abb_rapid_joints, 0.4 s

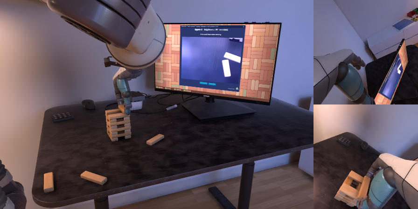R joints 62 53 -86 113 79 -43 -30, 479 -89 118, -1 0 -100, 12 99 0, 46, tips 21 12 153, 21 103 155, 9 55 80. L joints 81 13 -38 83 32 -106 36, 814 33 599, 0 0 -100, -100 0 0, 119, tips 21 14 152, 30 -130 154, 6 -130 154. Torso joints 566. Camera 142 -918 424, 47 82 -32, 86 -50 -1
T_ROB_R: MoveAbsJ [62.1,52.8,-85.6,113.0,79.1,-43.4,-29.8], vmax, fine, tool0;
T_ROB_R: g_MoveTo 46.2;
T_ROB_R: Set_thumb [21.3,12.3,153.0];
T_ROB_R: Set_index [21.1,102.8,154.7];
T_ROB_R: Set_middle [9.0,55.1,79.5];
T_ROB_L: MoveAbsJ [81.0,12.8,-38.0,83.4,32.1,-105.8,36.4], vmax, fine, tool0;
T_ROB_L: g_MoveTo 119.0;
T_ROB_L: Set_thumb [21.4,13.5,151.9];
T_ROB_L: Set_index [29.9,-129.6,153.6];
T_ROB_L: Set_middle [5.8,-130.1,154.5];
Set_torso [566.4];

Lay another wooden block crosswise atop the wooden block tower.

T_ROB_R: g_MoveTo 48.9;
T_ROB_R: Set_thumb [21.1,10.2,153.0];
T_ROB_R: Set_index [21.0,104.9,154.7];
T_ROB_R: Set_middle [9.0,55.1,79.4];
T_ROB_L: Set_thumb [21.3,13.5,151.9];
